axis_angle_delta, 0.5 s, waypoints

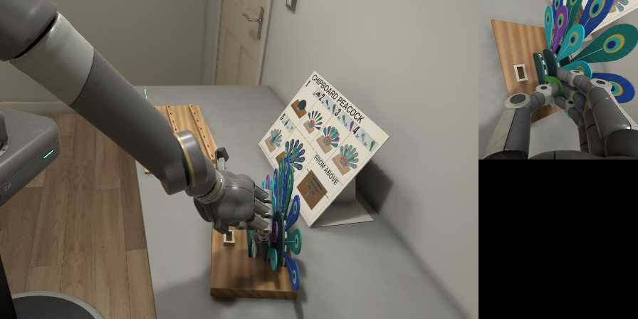R 622 94 136, 44 52 -74, 87 -4 49, 0, tips 0 -11 175, 30 6 176, 0 11 179, -30 4 176. Base. Camera 672 -567 694, -12 84 -53, 97 21 11

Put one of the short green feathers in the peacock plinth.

position: 0.1 0.3 -0.5; rotation: 0.35 -0.78 -0.52 1.3; thumb: 0.0 0.4 -0.1; index: 0.0 0.1 0.0; middle: 0.0 -1.1 -0.5; ring: 0.0 0.1 0.0
base: 0.0 0.0 0.0
